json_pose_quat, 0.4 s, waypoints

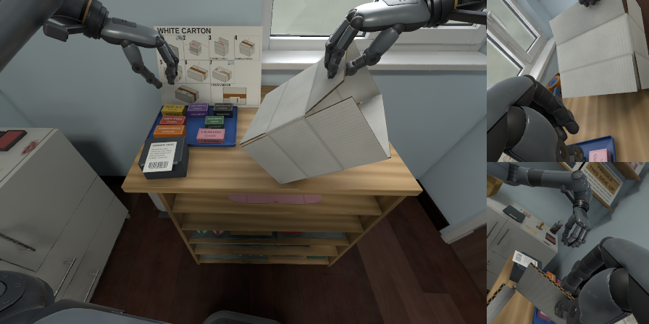R 536 -101 327, 3 37 -93, 3 93 37, 0, tips 18 40 122, 24 54 125, 6 53 124, -13 51 119. L 554 271 274, 10 -18 -98, -51 84 -20, 13, tips 17 -32 124, 25 -61 125, 6 -62 124, -14 -62 121. Base. Camera 128 12 498, 66 11 -74, 16 -99 0
{"right": {"position": [0.536, -0.101, 0.327], "rotation": [0.011, 0.017, 0.982, 0.187], "gripper": 0.000, "thumb": [0.018, 0.040, 0.122], "index": [0.024, 0.054, 0.125], "middle": [0.006, 0.053, 0.124], "ring": [-0.013, 0.051, 0.119]}, "left": {"position": [0.554, 0.271, 0.274], "rotation": [0.023, -0.266, 0.958, -0.100], "gripper": 0.013, "thumb": [0.017, -0.032, 0.124], "index": [0.025, -0.061, 0.125], "middle": [0.006, -0.062, 0.124], "ring": [-0.014, -0.062, 0.121]}, "base": [0.000, 0.000, 0.000]}

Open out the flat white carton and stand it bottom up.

{"right": {"position": [0.527, -0.022, 0.319], "rotation": [0.003, -0.009, 0.994, 0.105], "gripper": 0.001, "thumb": [0.023, 0.069, 0.107], "index": [0.022, 0.034, 0.115], "middle": [0.006, 0.044, 0.120]}, "left": {"rotation": [0.023, -0.266, 0.958, -0.101], "thumb": [0.017, -0.031, 0.124], "index": [0.024, -0.061, 0.124], "middle": [0.006, -0.062, 0.125]}}
